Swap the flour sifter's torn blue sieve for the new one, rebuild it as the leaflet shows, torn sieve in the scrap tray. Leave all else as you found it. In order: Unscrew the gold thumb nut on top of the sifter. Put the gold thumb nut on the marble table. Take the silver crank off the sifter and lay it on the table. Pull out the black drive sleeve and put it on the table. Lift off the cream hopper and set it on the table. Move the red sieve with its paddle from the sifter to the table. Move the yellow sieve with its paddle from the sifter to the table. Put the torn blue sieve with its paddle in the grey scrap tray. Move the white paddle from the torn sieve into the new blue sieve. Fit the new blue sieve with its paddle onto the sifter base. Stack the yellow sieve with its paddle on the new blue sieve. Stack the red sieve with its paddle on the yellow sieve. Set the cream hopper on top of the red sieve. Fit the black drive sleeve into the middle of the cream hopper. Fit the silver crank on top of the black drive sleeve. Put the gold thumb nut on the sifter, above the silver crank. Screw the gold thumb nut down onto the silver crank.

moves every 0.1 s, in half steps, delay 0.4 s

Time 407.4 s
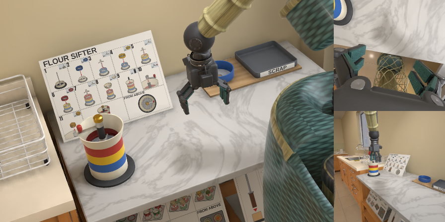C535 R504738591500600499597500526112e585598562

hold
B500500503
B500500512
B500500525
R497500499 B500500537
B500500548
R497500499 B500500557
B500500564
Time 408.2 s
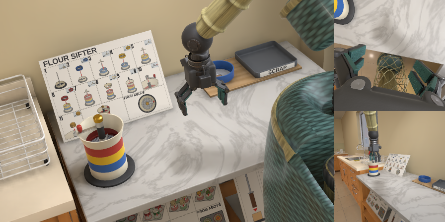C535 R500738588500600499596501529112e582598562

B500500570
R499500498 B500500574
B500500577
R499500498 B500500577
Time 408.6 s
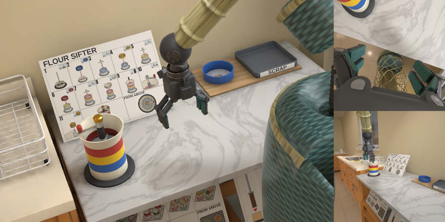C535 R482738574500600499589501545112e568598561

B500500574
B500500568
B500500562
B500500554
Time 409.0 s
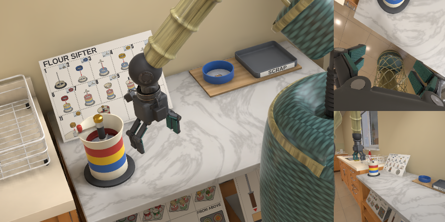C535 R463738549500600499577500564112e549598557

B500500545
R501500502 B500500533
B500500521
R503498503 B500500509
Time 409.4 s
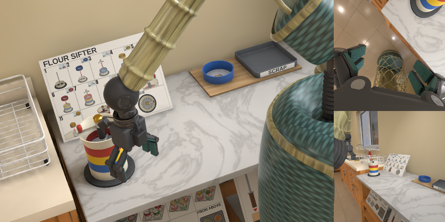C535 R451738526500600500563500578112e534598550

hold
R501500502
hold
hold
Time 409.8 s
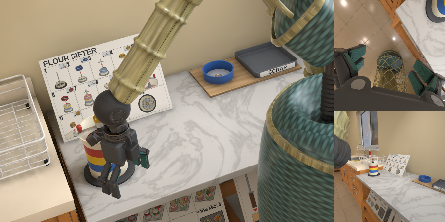C535 R448738517500600500557500582112e530598547

hold
hold
R493498517500496500460
R485496537500490500460
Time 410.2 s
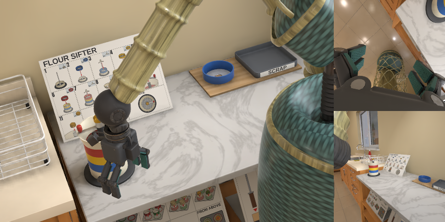C535 R448738517500600499557500582112e529598547

R476492561500486500460
R468490580500482500461
R465490590500478500500
R463490592500478500500e497524579
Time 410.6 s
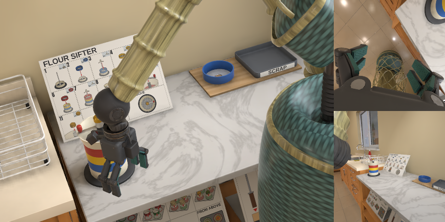C535 R447738521500600499554500584086e529599551

R462490595502478499500e497526579
R462488593503476501500
R462488593501476502500
R463488592502478499500
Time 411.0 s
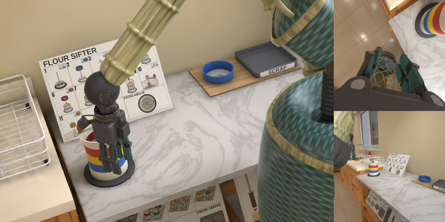C535 R439736540500600499541501591048e528603567

R462490593502478499500
R461490591501478502500e498536562
R462488593501478502500e498536562
R462488595503478501500e495538554
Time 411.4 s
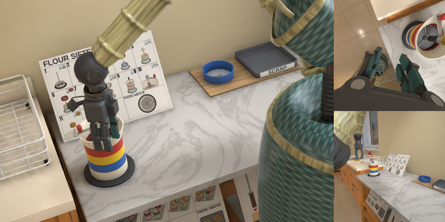C535 R431733561501600499524501597048e528609583

R464490588502478499500
R467492577502480499500
R474496559503486501500
R485504537501492502500
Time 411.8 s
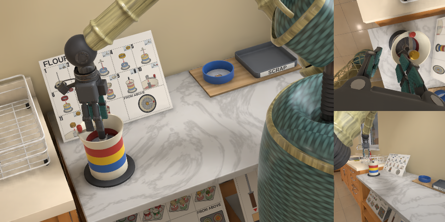C535 R422731583500600499507501600048e527618597

R494504515
R499502503
hold
hold
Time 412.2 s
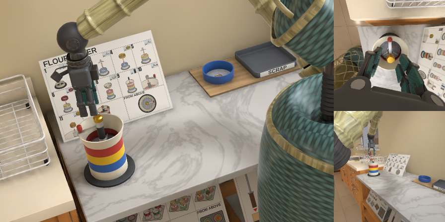C535 R417730596500600499495501600048e526624603

hold
hold
hold
R499498498
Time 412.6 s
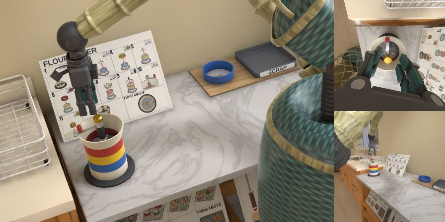C535 R417731596500600500495500600048e526624603

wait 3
R515510499
R526520502
R524530502
R515536501e498510513
R504538499
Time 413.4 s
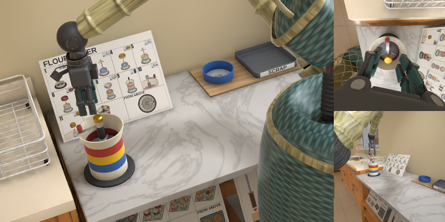C535 R417731596500600500495500600048e526624604

R500534500
R502518499
hold
R500498500
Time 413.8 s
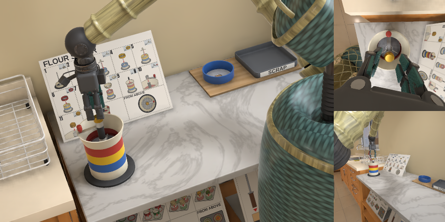C535 R421738597500600500495500600048e527625606

R498500501500498500475
hold
hold
hold
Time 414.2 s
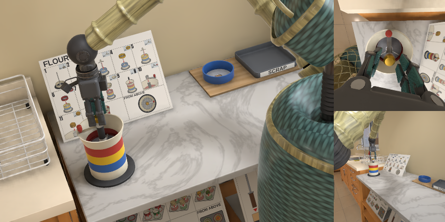C535 R422741597500600500495500600048e526626606

R500498500500494500500
R502498499500458500500
R500498500502420499493
R499496498500404500500e513540551
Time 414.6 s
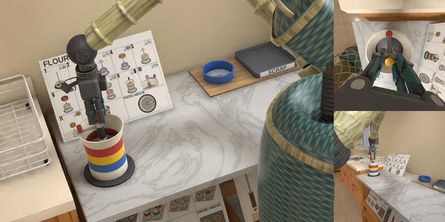C535 R421741597500600500494500600028e526626606

R499496498500398500500
R499496498498398501500
R499496498497400499500e510544547
R499496496500402500500
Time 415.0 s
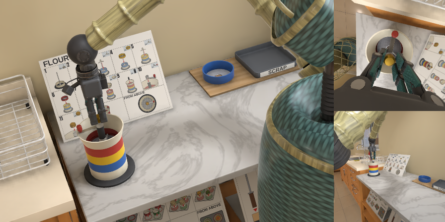C535 R422741597500600500456500590027e528631613

R499496496498400501500e506542538
R499496496497400499500
R499496496498400501500e504540532
R499496496500400500500
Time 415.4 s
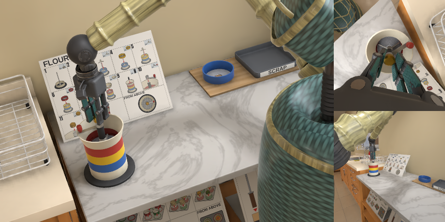C535 R422741597500600500406500534027e530640622

R499496496500400500500e503538527
R499496496498400501500
R499496496497402499500e501536523
R498496494500400500500
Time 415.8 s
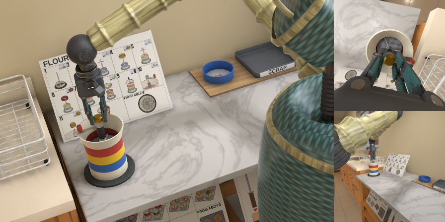C535 R422741597500600500409500459027e531648629

R498496494498406501500e502532518
R499496496498442501500
hold
hold
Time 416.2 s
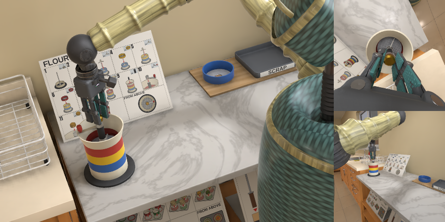C535 R422741597501600500462501407027e531656634

hold
R498498494498500501513
hold
R499498496
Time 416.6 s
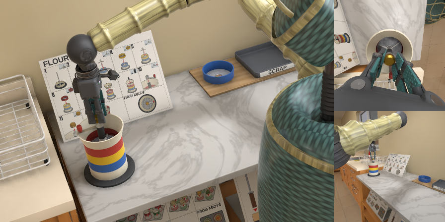C535 R422741597500600500497500400027e532658636

hold
R500500500500524500500
R500500500500566500500e499482490
R501500497500594500500
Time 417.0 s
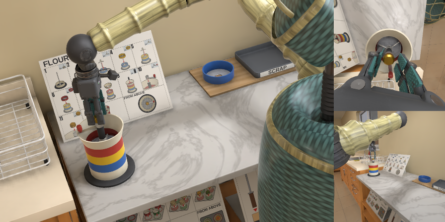C535 R421741597500600500497500400040e531658636

R502500499500604500500e497466480
R500498500500606500500
R500498500502608499500e496464474
R500500500502608499500
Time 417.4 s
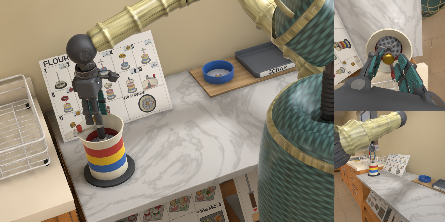C535 R421741597500600500464500407040e531655633

R500500500500608500500
R500498500501608502500e496460470
R500498500501610502500
R500498500500606500500
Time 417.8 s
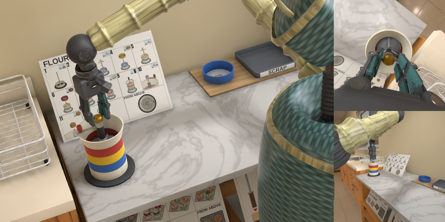C535 R421741597500600500408500462040e530647628

R500498500500606500500e492460458
R499498498500606500500
R500500500500608500500e490458451
R500500500500608500500
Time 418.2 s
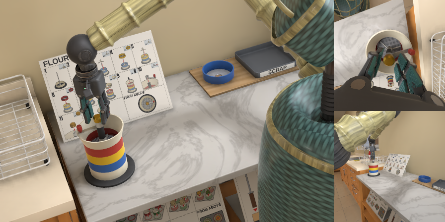C535 R421741597500600500409500542040e529637620

R500500500502608499500e485460444
R500498500502606499500
R500498500501606502500
R500498500501608502500
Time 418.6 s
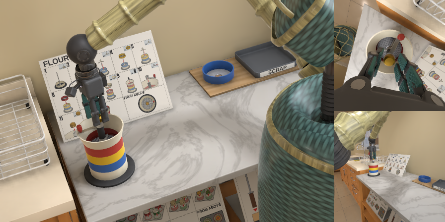C535 R421741597500600499469501595040e527628609

R502498499500608500500e482470432
R500498500500606500500
R501500502500606500500
R500500500500606500500e476480424
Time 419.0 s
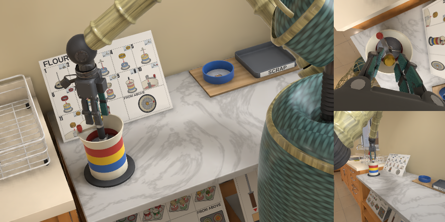C535 R421741597500600500548500587040e523620594

R500498500503608501500
R500498500503608501500e473488420
R500498500500606500500
R500500500500602500500
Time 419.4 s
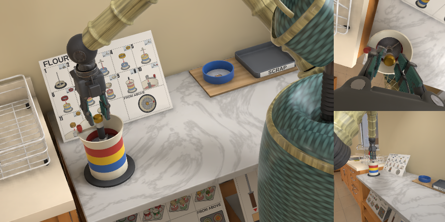C535 R421741597500600499597500524040e518615578

R500500500501596502500
R499498498501584502500e483504451
R502498499500550500500
R503502503500518500500
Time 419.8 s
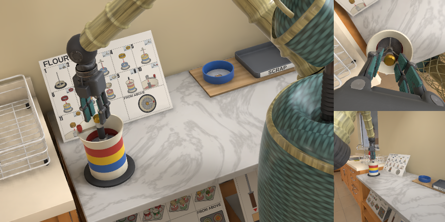C535 R421741597500600500584500445040e512613561

R501502502
R499500498500498500483
hold
hold
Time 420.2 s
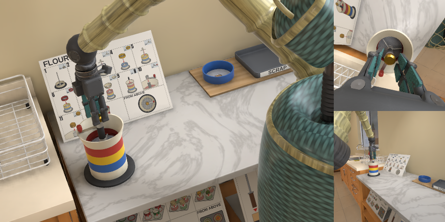C535 R421741597500600500547500412040e509614554

hold
R499500503500492500500
R499498503502454499494e513496538
R499498503502414499500
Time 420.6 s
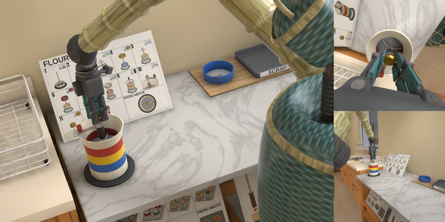C535 R422741596500600500547500412027e509614554

R499496503498396501500
R499496503497392499500
R499496503499392498500e531508587
R498496501500392500500
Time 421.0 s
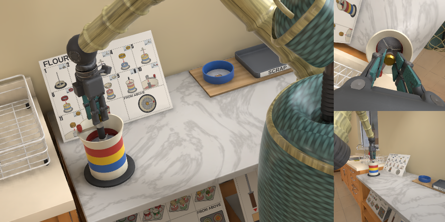C535 R421741596501600501567500425027e512613561

R500496500498390501500
R500498500497392499500
R500498500499392498500e526528584
R500498500500392500500
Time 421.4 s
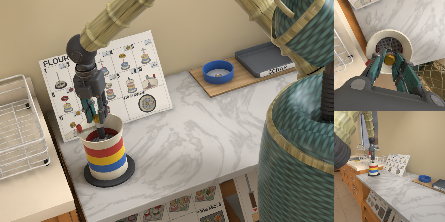C535 R421741596501600501600499497027e518615579

R500498500498392501500
R499498498497392499500
R499498498499394498500e517542568
R499498498498392501500
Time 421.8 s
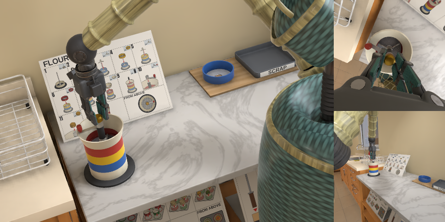C535 R421741597500600501570499572027e523620595

R499498498498394501500
R499498498498394501500e512544555
R499498498497392499500
R499500498497392499500e510548547
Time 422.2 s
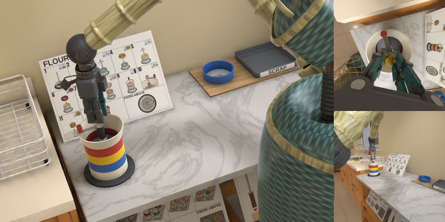C535 R422741597501600501494499600027e527628610

R499500496500392500500
R499500496500392500500e507544540
R499500496497392499500
R499500496497394499500e505544534
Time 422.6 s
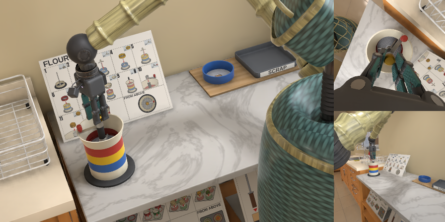C535 R422741597500600500423500564027e529638621

R499500496498392501500
R499500496498392501500e503540528
R499500496500392500500
R498500494498394501500e501538523
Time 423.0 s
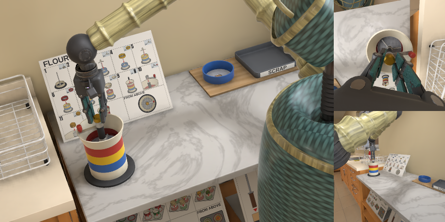C535 R422740597500600500401500487027e531647628

R498500494497394499500
R498500494499402498500e499534517
R498500494500436500500
R498500494498476501500
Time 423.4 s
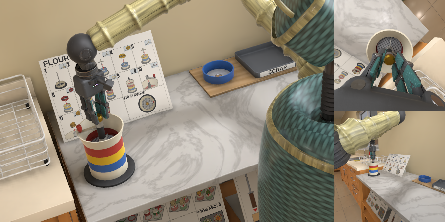C535 R422740597500600501442500419027e532655634

hold
hold
R498500494500500500513
hold
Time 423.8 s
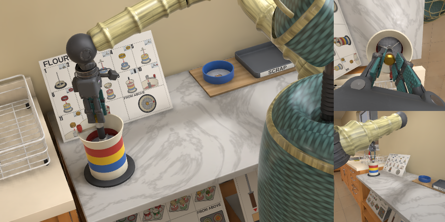C535 R422740597500600500496500400027e532660636

hold
hold
R502500499498520501500
R502500499498562501500e502484493
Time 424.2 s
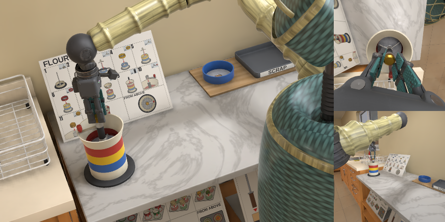C535 R421740597500600501497501400040e531660636

R500500500500592500500
R499500498500602500500e498468482
R500498500502602499500
R500500500500604500500e497466478
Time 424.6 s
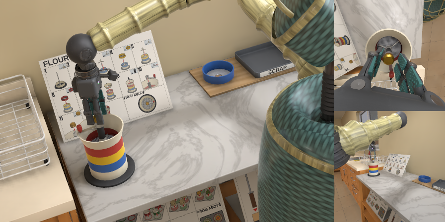C535 R422740597500600500476500403040e532658635

R500498500501608502500
R500500500500608500500e497464473
R499498498500606500500
R500500500500606500500e494462468
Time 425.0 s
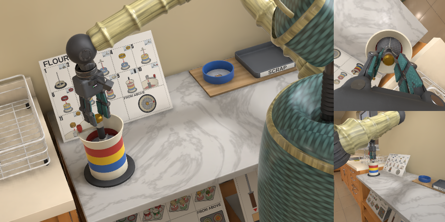C535 R421741597500600500414500449040e531650631

R500498500500608500500
R500498500500608500500e492460463
R500498500502606499500
R502500499502606499500e491460454
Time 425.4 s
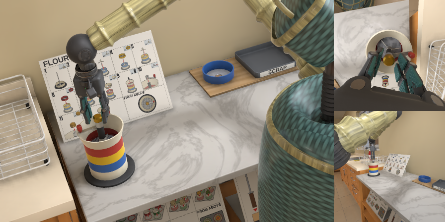C535 R421741597500600500404500528040e530642624

R500498500501608502500
R500500500501608502500
R500498500500608500500e485460444
R499498498500608500500
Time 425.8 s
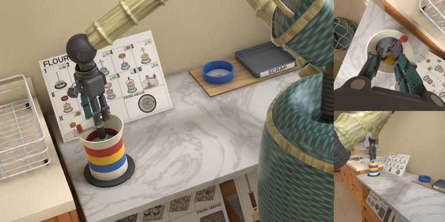C535 R421741597500600500455500589040e528633615

R500500500500608500500e483464436
R502500499500606500500
R501498502500608500500e481468430
R500498500500606500500
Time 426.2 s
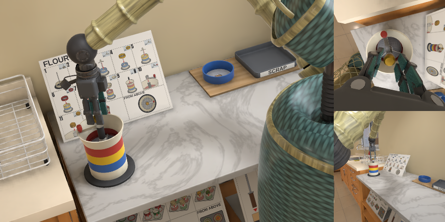C535 R421741597500600500536500593040e525624602

R500498500502606499500e477476425
R500500500503606501500
R500498500501608502500
R500498500500606500500e474490422
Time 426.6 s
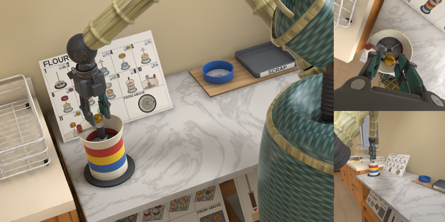C535 R421741597500600499593500537040e521617587

R500498500500606500500
R500502500501608502500e471498421
R500500500503594501500
R500498500502550499500
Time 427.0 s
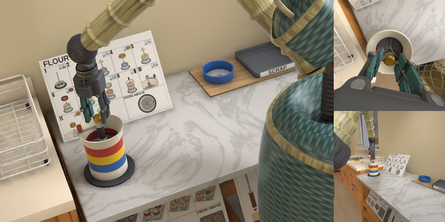C535 R421741597500600500591500458040e515613570

R500500500500514500500
hold
R503500501500500500483
hold
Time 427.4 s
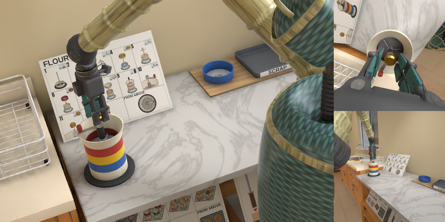C535 R421741596500600500547500412040e510613555

hold
hold
R499498503500486500500
R499498503500444500494
